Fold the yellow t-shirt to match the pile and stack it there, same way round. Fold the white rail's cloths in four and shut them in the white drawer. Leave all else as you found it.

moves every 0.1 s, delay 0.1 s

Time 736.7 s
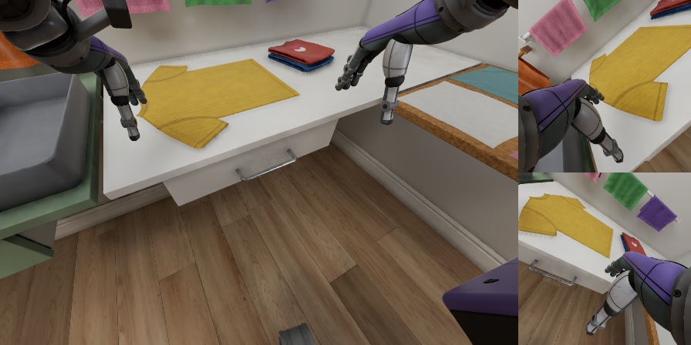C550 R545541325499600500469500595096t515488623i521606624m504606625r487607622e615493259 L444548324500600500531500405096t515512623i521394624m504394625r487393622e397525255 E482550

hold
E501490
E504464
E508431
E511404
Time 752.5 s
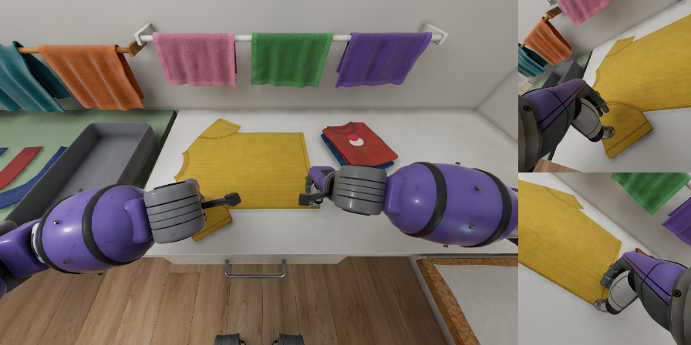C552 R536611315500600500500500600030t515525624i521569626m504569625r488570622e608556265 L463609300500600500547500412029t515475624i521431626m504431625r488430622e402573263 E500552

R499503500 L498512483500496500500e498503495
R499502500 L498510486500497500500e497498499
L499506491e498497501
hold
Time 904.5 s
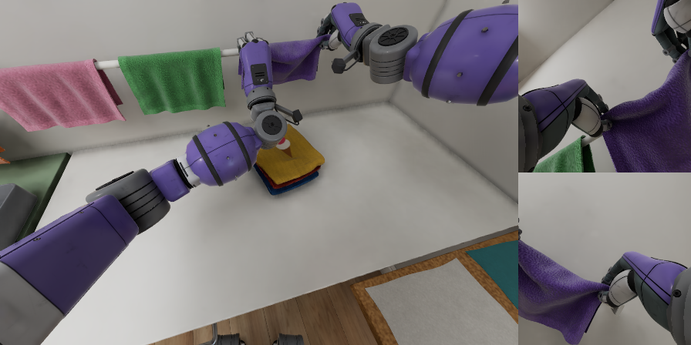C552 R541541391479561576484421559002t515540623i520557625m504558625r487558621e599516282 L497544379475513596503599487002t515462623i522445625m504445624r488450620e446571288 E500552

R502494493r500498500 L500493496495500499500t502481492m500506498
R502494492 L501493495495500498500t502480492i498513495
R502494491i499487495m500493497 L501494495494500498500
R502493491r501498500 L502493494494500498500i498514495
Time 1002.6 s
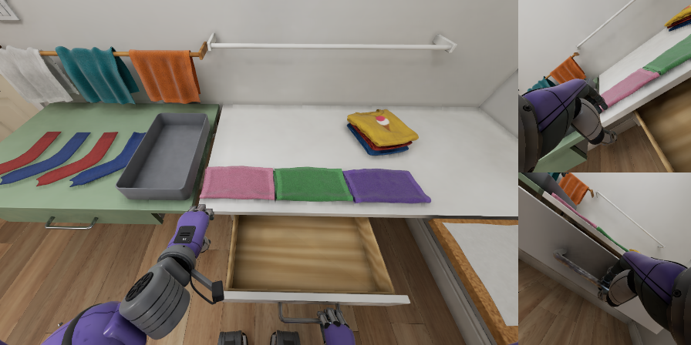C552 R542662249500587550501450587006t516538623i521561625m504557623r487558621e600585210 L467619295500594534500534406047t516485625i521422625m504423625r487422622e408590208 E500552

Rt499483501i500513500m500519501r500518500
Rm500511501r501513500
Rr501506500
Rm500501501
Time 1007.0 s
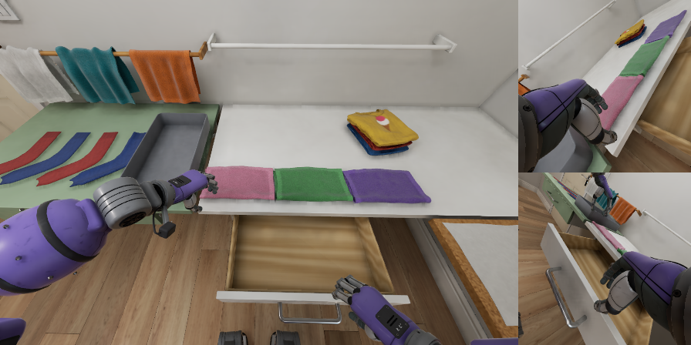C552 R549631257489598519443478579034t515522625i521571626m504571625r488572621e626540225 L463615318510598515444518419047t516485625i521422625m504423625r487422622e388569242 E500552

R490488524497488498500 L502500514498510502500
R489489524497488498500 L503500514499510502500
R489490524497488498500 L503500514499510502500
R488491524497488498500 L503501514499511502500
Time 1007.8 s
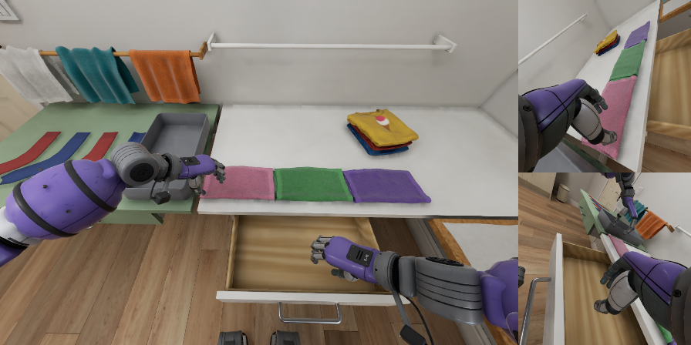C552 R539624277491599508418488557034t515522625i521571626m504571625r488572621e625544234 L465616330507599508421511440047t516485625i521422625m504423625r487422622e393568258 E500552

R484497521499491498500 L504501514499510502500
R483496523499491498500 L504501514499510502500
R481496522499491498500 L505502514499510502500
R481496522499492498500 L505501513499510502500
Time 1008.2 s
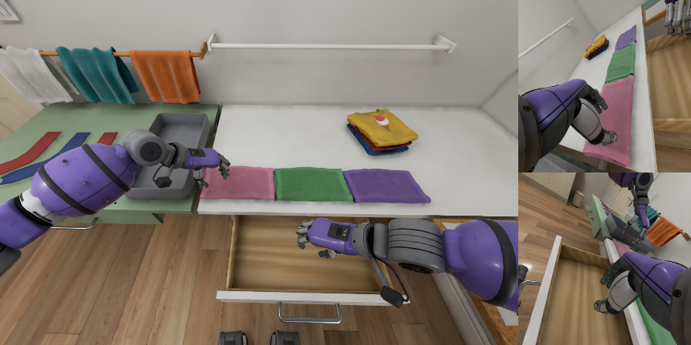C552 R532622286493600505411491545034t515522625i521571626m504571625r488572621e621550245 L467616336506600505413507452047t516485625i521422625m504423625r487422622e398568265 E500552

R480497522499492498500 L505501513499510502500
R480497522499492498500 L504502513499510502500
R480497522499491498500 L504502513499509502500
R479497522499491498500 L504502513499509502500
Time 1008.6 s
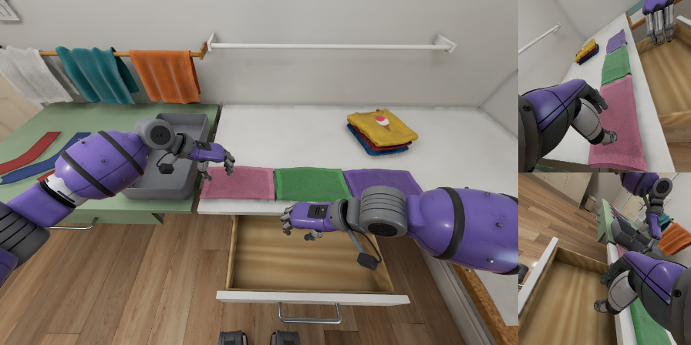C552 R523621296496600503406495533034t515522625i521571626m504571625r488572621e614554258 L469617341503600503406504465047t516485625i521422625m504423625r487422622e404568273 E500552

R479498521499492498500 L505502513499509501500
R479498520499492499500 L505502513499508501500
R480499520500492499500 L505503512499508502500
R480499519500492498500 L505503511499508502500
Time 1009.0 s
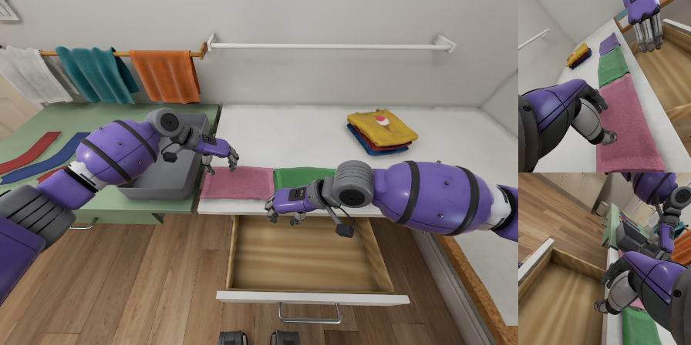C552 R513620306498600501402498520034t515522625i521571626m504571625r488572621e605557270 L471618347501600500402501479047t516485625i521422625m504423625r487422622e411568279 E500552

R480499518499493498500 L505502510499507501500
R480499517499493499500 L505503510500506501500
R481500516500494499500 L506505509500506501500
R482501516500496499500 L508507508500506500500
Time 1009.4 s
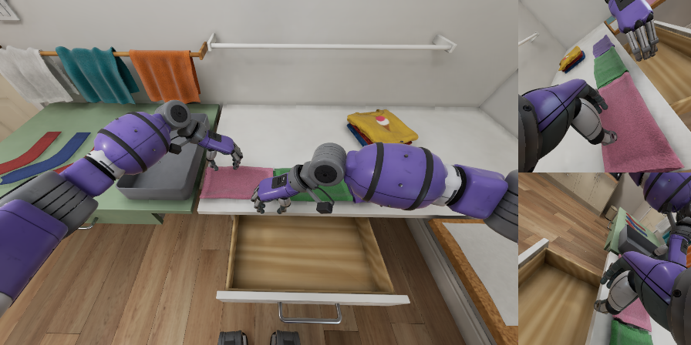C552 R505620313501600500401501510034t515522625i521571626m504571625r488572621e596558280 L474620351500600500401500489047t516485625i521422625m504423625r487422622e418567285 E500552

R482501515500497500500 L509508508500505500500
R483502514e482500514 L509510508500504500500
R483503514500498500500 L510509508500504500500
R484504513500498500500 L509509507500504500500
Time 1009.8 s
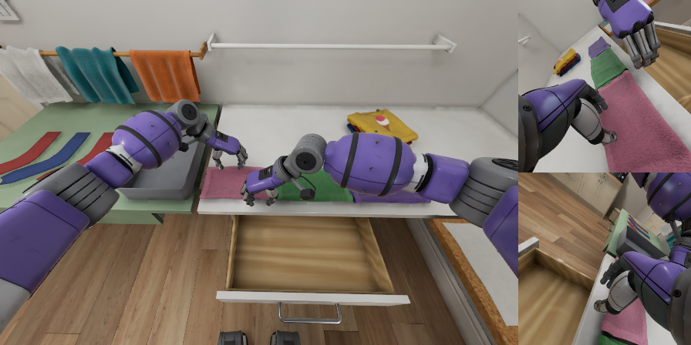C552 R499621318501600500400501508034t515522625i521571626m504571625r488572621e588558286 L477623354500600499400500494047t516485625i521422625m504423625r487422622e426567289 E500552

R483504512 L509509506501504500500
R484505511501498500500 L508508506501504500500
R485505510 L507506505500503500500
R486505510500498500500 L504504503
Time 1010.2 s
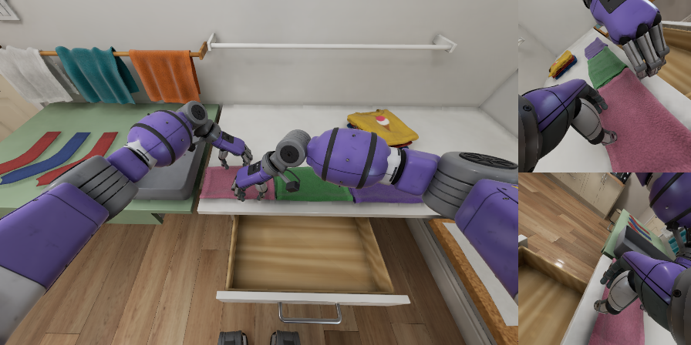C552 R491623323501600500400501505034t515522625i521571626m504571625r488572621e580560289 L481627356501600499400501500047t516485625i521422625m504423625r487422622e434566292 E500552

R486505510
R486505509500499500500
R486505508501499500500
R488505508501498500500
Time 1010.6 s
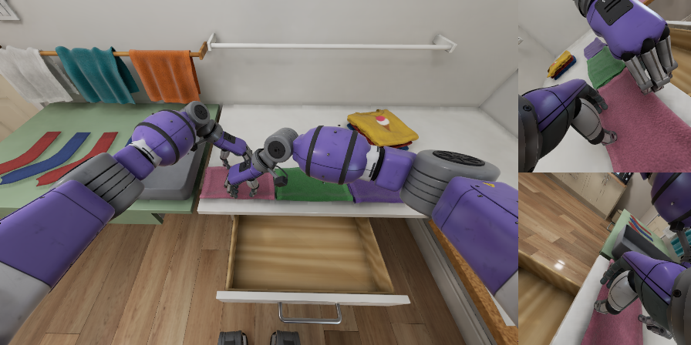C552 R486625327501600500400501503034t515522625i521571626m504571625r488572621e572562292 L481627357500600500400500500047t516485625i521422625m504423625r487422622e435565292 E500552

R488505508
R489504507500499500500
R490504506
R494502503
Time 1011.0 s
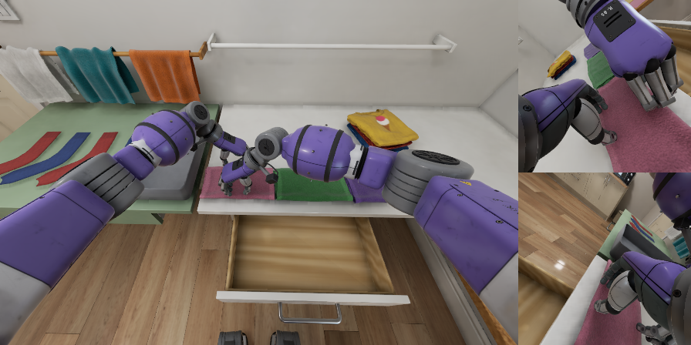C552 R481627330501600500400501501034t515522625i521571626m504571625r488572621e566563293 L481627357500600500400500500047t516485625i521422625m504423625r487422622e435566292 E500552

R498501501
R500500500
hold
Rt500499500i500502500m500502500r500502500 Lr500501500
R500502501t500495500i500505500m500505500r500505500 L500502500t500494499i500502500m500501500
R500504503 L500504500t499498499i500501500
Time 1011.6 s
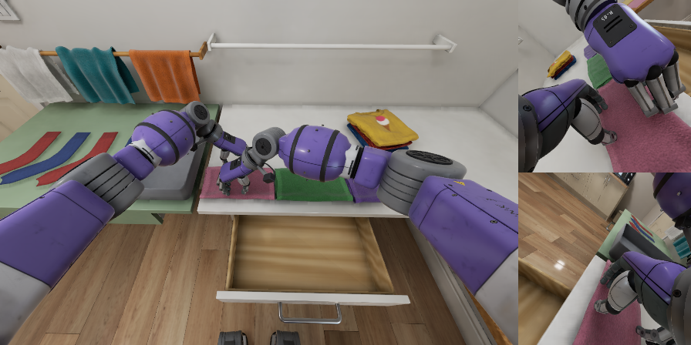C552 R481627330501600501400501501036t515522625i521573626m504572625r488573621e565563293 L481627357500600500400500500047t516484625i521422625m504423625r487423622e435566292 E500552

R500505504 L500505499t500494499i500503500m500502500
R501506505 L500506499t499502500i501500500m500500501
R501506505 L500506499
R500506505 L500506499i500499500m500499500
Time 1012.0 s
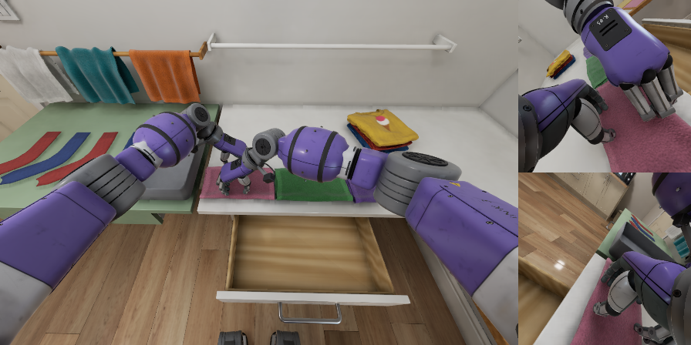C552 R481629332501600500400501501044t514517625i521576626m504576625r488577621e564564293 L481629356500600500400500500042t515481624i521424625m504424626r487423622e436566292 E500552

R499506504 L500505500
R500505503 L501505500
hold
hold
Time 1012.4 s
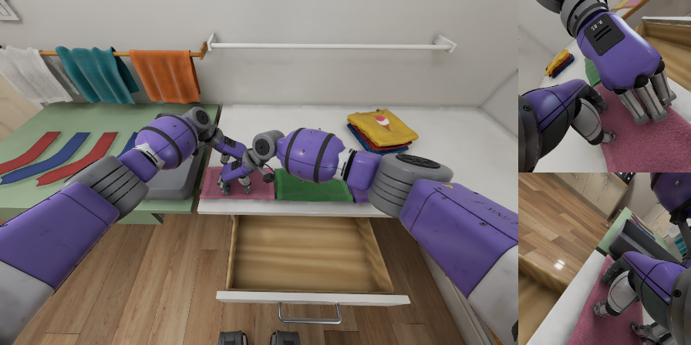C552 R481631334501600500400501501044t514517625i521576626m504576625r488577621e562565293 L481632356500600500400500500044t515483624i521424625m504423625r487423622e437567292 E500552

hold
R500501500 L499501500
R500504500 L499503500
R500506500 L500505500
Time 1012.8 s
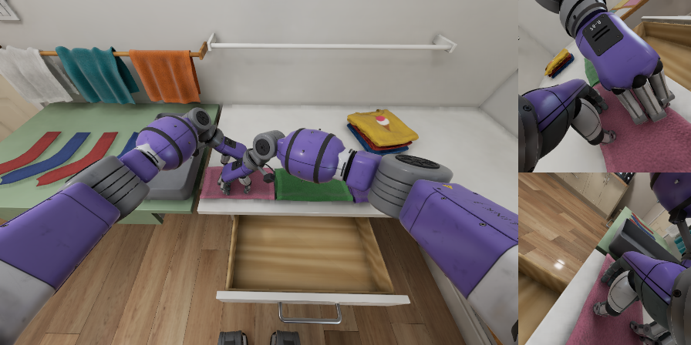C552 R481632334501600500400501501044t514517625i521576626m504576625r488577621e562566293 L481632356500600500400500500044t515483624i521424625m504423625r487423622e437567292 E500552

R500506500 L500506500
R500506500 L500506500
hold
R500503500t501501499m500501500 L500504500t501499500
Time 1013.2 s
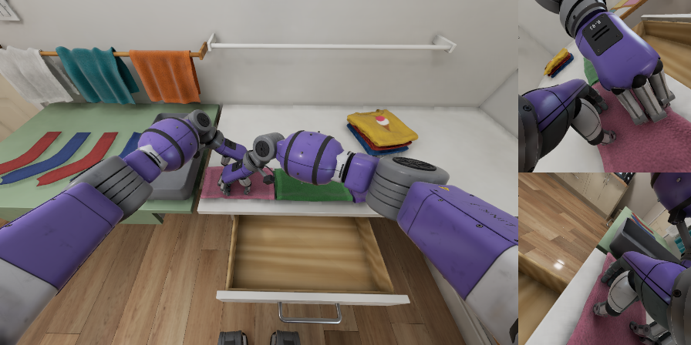C552 R481633334501600501400501501044t514517625i521576625m504576625r488577621e561566293 L481634356501600500400501500045t515483624i521424625m504424625r487423622e438567292 E500552

hold
Lt501499501m500500501
hold
Ri499501500 L499503500
Rm500502501 L499503500t501498500i500499501
hold
Ri500502500
Rt501501501 Lm500499500
Li500498500
hold
R501503500499500501500t501505500i500496500m500496501r500495500 Lt500494500i500506500m500505501r500505500
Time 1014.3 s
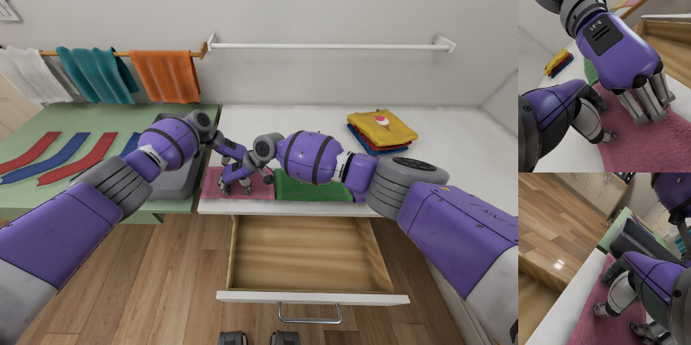C552 R481633334501600501400501501044t515517625i521576625m504576625r488577621e561566293 L481633356501600500400501500044t515483625i521424626m504424625r487423622e438567292 E500552

R501503500500500502500t500506499 Lm500505500
R501503500500500502500t500506500i500495500m500495500 L500503500i500507500m500505500r500505500
R501504500t500505500i500495500m500494500r500496500 Lt500495500i500507500m500506500r500505500
Ri500495500m500494500r500496500 Lt500494500i500507500r500505500
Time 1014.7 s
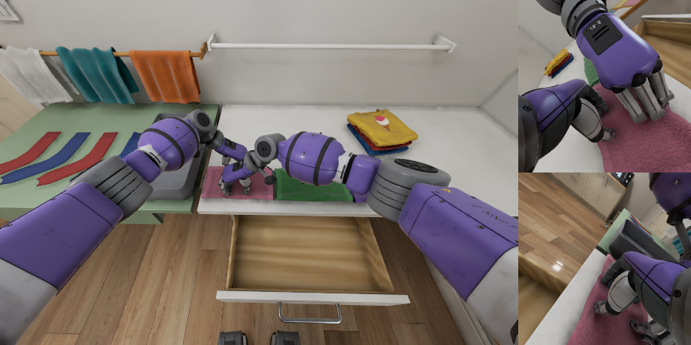C552 R481633334498600501400498501035t515522624i521572625m504572626r488572621e562567292 L481633356501600500400501500034t515478625i521430626m504429625r487429622e438567292 E500552

Rt500505500i500495500m500494500r500496500 Li500507499m500505500r500505500
Rt500505500i500495500m500494500r500496500 Lt500494499i500508499m500505500r500505500
Rt500506500i500495500m500494500r500496500 Lt500494499i500507499m500505500r500505500
Rt500506500i500495500m500494500r500496500 Lt500494500m500505500r500505500
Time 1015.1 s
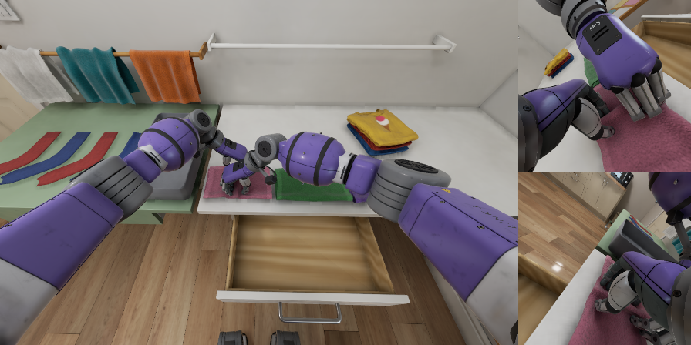C552 R481633334498600501400498501025t514525625i521566625m504564626r488567621e562567292 L481633356501600500400501500021t515473625i521438625m504436625r487435622e438567292 E500552

Rt501506500i500495500m500494500r500496500 Li500505500m500505500r500505500
Rt501506500i500495500m500494500r500496500 L499504500t500495500i500505500m500505500r500505500
Rt501507499i500495500m500494499r500496500 Lt500493499i500505500m500505500r500505500
Rt500508499i500494500m500493499r500496500 Lt500492499i500507499m500505500r500505500
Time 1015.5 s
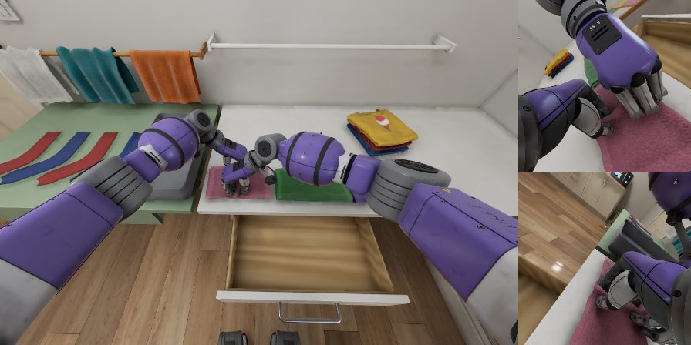C552 R481633334498600501400498501014t515530625i521560626m504558626r488561621e562567292 L481633357501600500400501500012t515470625i521443626m504442625r487442622e438567292 E500552

Rt500504499i500494499m500494499r500496500 L499504500t500497499i500507499m500505500r500505500
Ri500493499m500494499r500496500 L499503500i500507499m500506499r500505500
R501504500i500493499m500499499r500496500 Li500502499m500506499r500506500
Rt501503499r500496500 L498504500m500506499r500506500
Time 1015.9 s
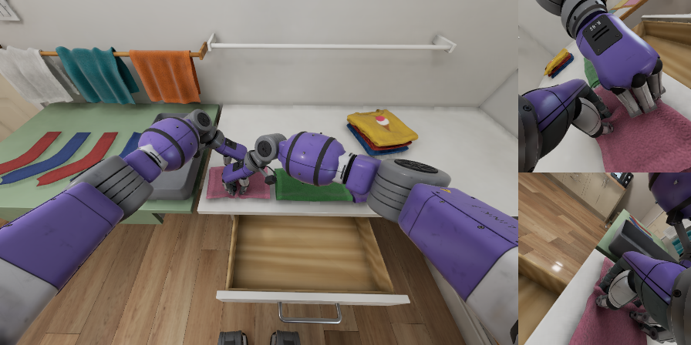C552 R481633334498600501400498501010t514530625i521556626m503555626r488557621e562567292 L481633356501600500400501500009t515470625i522446626m504445626r487448622e438567292 E500552

Ri500493499r500495500 Lm500504499
Rt501511498i500494498m501497499r500493500 Lt502482495i499511497m500504498
Rt503525492i499486494m501492497 Lt503468488i498518493m501508495
Rt505538483i498479489m501488495 Lt505458480i497524488m501512493
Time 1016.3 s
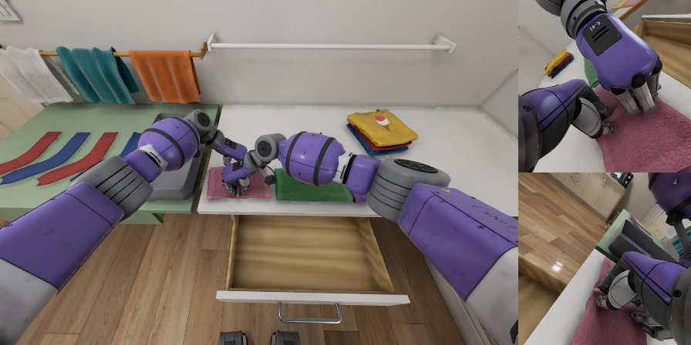C552 R481633334498600501400498501007t515532625i521554626m504554625r487551622e562567292 L481633356501600500400501500005t515468625i521448626m504447626r487453622e438567292 E500552

Rt506540480i498476488m501487494r500496499 Li497524488
Lt505461480
Li497525488m500513494
Rt505539480i498476488m500487493 Lt505461480
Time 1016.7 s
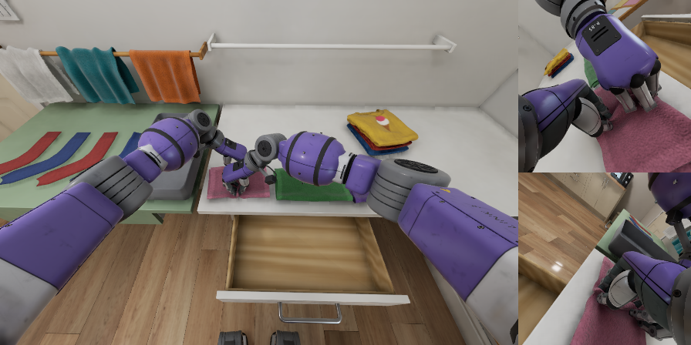C552 R481633334498600501400498501004t515535624i521553626m505554626r487549622e562567292 L481633356501600500400501500003t515466624i521448626m502448625r487453622e438567292 E500552

Ri498475488
Lt505459479i497526487m503512494
Lm504512494
Rm499486493
L499502500m502513493
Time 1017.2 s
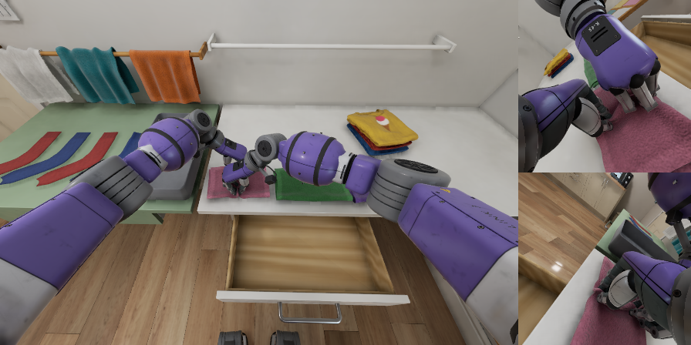C552 R481633334498600501400498501003t515535624i521553626m506553625r487549622e562567292 L481633356501600500400501500002t516465624i522448626m507448626r487453622e438567292 E500552

R501501498i498475487 L499500500
R501498499 L499497500500501501500m496513493
R501496499499499499500 L499495500
R501494499 L499493500
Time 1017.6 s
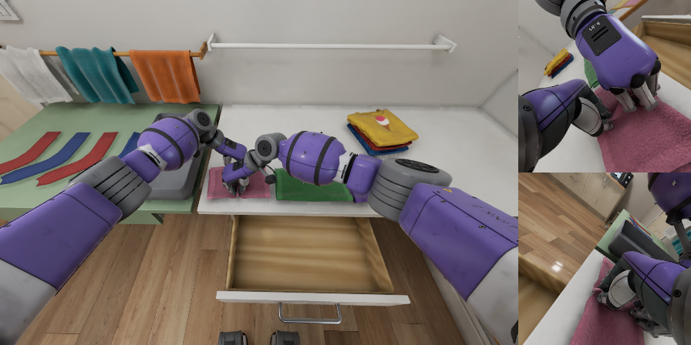C552 R481632334498600501400498500003t515535624i521553626m507553626r487549622e562566292 L481632356500600500400500501002t517465624i522448626m509448626r487453622e437567292 E500552

R500492499 L499491500
R500490500 L499490501
R500490499499500499500 L500490501
R500490499 L499489501
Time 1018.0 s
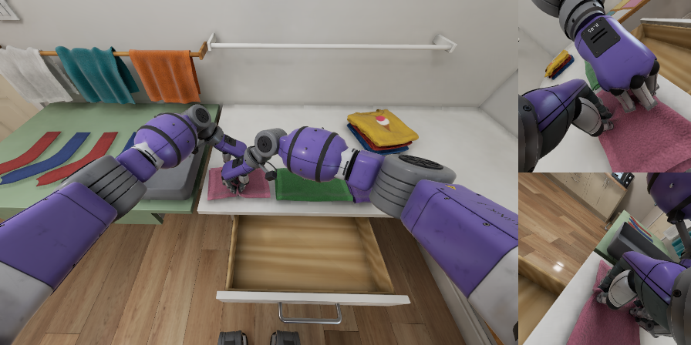C552 R481628334499600500400499500003t515535624i521553626m507553626r487549622e563564293 L481629356500600500400500501002t517465624i522448626m509448626r487453622e435566292 E500552

R500489500 L499488501
R500488500 L499488501
R500488499500500499500 L500488500
R500488499 L500487500501500501500
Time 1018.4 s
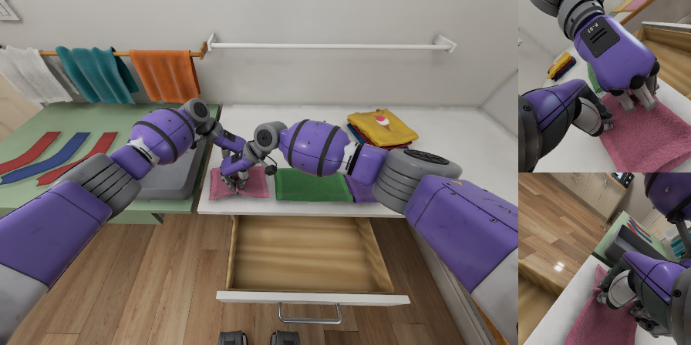C552 R481623334500600500400500500003t515535624i521553626m507553626r487549622e564562294 L481623356500600500400500501002t517465624i522448626m509448626r487453622e433565292 E500552

R500487500 L499486501
R501487500 L499486501
R500487499 L500486500
R500487499 L500485500
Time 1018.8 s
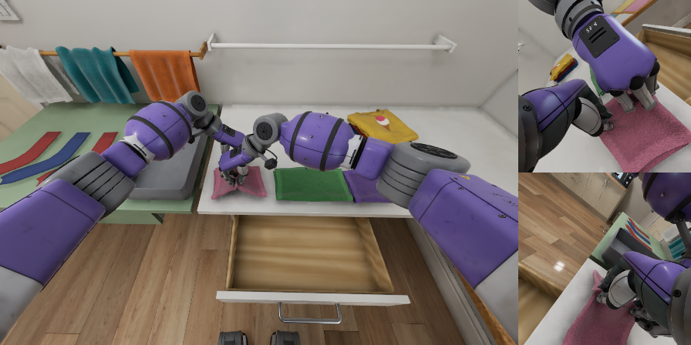C552 R481618334500600500400500500003t515535624i521553626m507553626r487549622e565560295 L481618356499600500400499501002t517465624i522448626m509448626r487453622e430564292 E500552

R500487499e503490503 L499485500
R500487498 L499486499
R500488498 L499487499
R500489498499500500500 L499489498
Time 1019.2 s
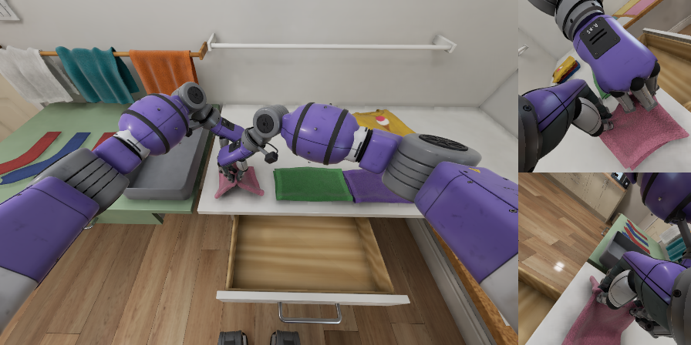C552 R481613333500600500400500500003t515535624i521553626m507553626r487549622e567556296 L481612355499600501400499501002t517465624i522448626m509448626r487453622e428562292 E500552

R500489498 L500489499
R500491497 L500490498
R500492496 L500491496
R500492494 L499492495
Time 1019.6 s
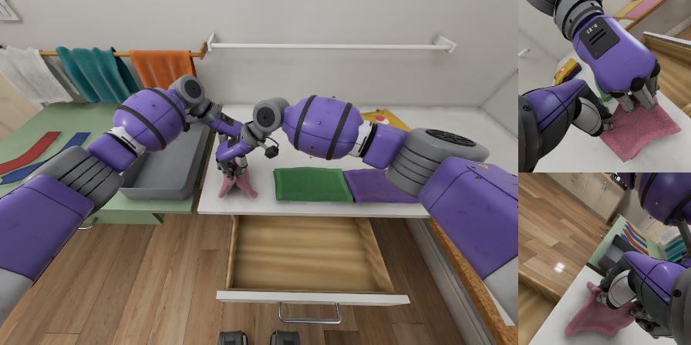C552 R481608332500600499400500500003t515535624i521553626m507553626r487549622e568555296 L481608354499600500400499501002t517465624i522448626m509448626r487453622e426561292 E500552

R500493493 L499493493
R500494492 L500494493
R501495492 L500495493
R501496493 L500495493
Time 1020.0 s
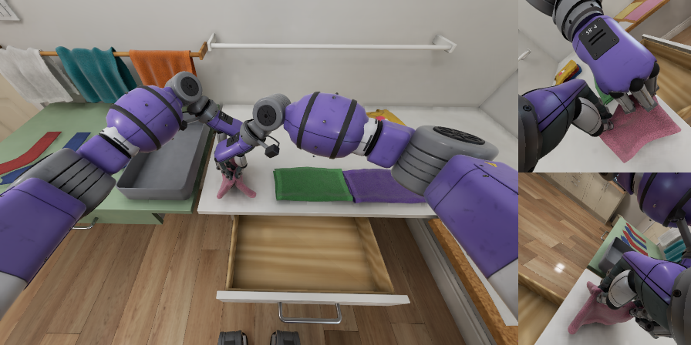C552 R481605329500600499400500500003t515535624i521553626m507553626r487549622e570554296 L481605352499600501400499501002t517465624i522448626m509448626r487453622e424562290 E500552

R501497493 L500496493e492498498
R500498495 L500497495
hold
R500500499
